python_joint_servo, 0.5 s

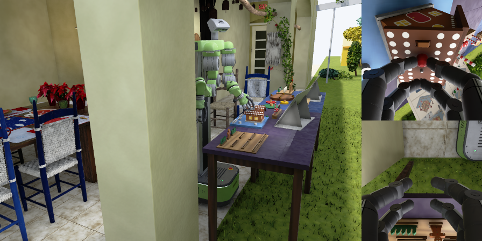R joints 80 -30 90 54 119 150 -52, 144 -568 928, 1 -1 -100, -1 100 -1, 25, tips 18 -20 147, 18 21 147, -18 20 147, -18 -20 146. L joints -67 8 69 19 69 158 67, 384 -118 938, 41 58 -70, -1 77 64, 10, tips 18 13 146, 18 -13 146, -18 -7 146, -18 4 146. Torso joints 702. Base. Camera 890 -2220 1447, -46 84 -27, 88 47 -4
right.servo_j([1.404, -0.530, 1.574, 0.944, 2.075, 2.612, -0.914])
right.gripper.move(0.025)
right.move_thumb(0.018, -0.020, 0.147)
right.move_index(0.018, 0.021, 0.147)
right.move_middle(-0.018, 0.020, 0.147)
right.move_ring(-0.018, -0.020, 0.146)
left.servo_j([-1.162, 0.136, 1.205, 0.336, 1.197, 2.753, 1.167])
left.gripper.move(0.010)
left.move_thumb(0.018, 0.013, 0.146)
left.move_index(0.018, -0.013, 0.146)
left.move_middle(-0.018, -0.007, 0.146)
left.move_ring(-0.018, 0.004, 0.146)
torso.move(0.702)
base.move(0.000, 0.000, 0.000)

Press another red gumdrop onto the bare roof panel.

right.servo_j([1.402, -0.533, 1.560, 0.958, 2.082, 2.602, -0.904])
right.gripper.move(0.024)
right.move_thumb(0.018, -0.020, 0.146)
right.move_ring(-0.018, -0.020, 0.147)
left.servo_j([-1.150, 0.097, 1.209, 0.344, 1.258, 2.692, 1.231])
left.gripper.move(0.000)
left.move_thumb(0.019, -0.013, 0.131)
left.move_index(0.018, 0.023, 0.124)
left.move_middle(-0.018, 0.029, 0.120)
left.move_ring(-0.018, -0.033, 0.119)
torso.move(0.706)
base.move(0.000, 0.000, -0.001)
